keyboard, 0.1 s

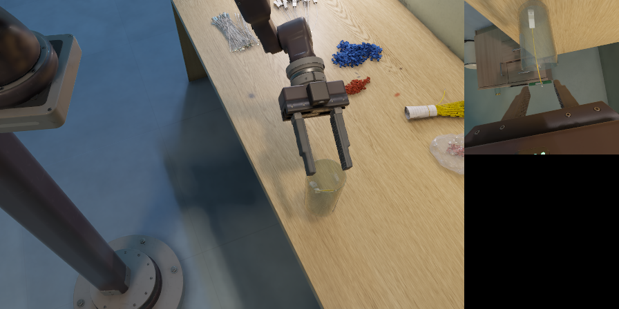R 122 589 374, 14 33 -93, 98 8 18, 52. Camera 745, -6 82 56, 100 7 0

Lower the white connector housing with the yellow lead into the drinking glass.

> a1 r21 w7 z30
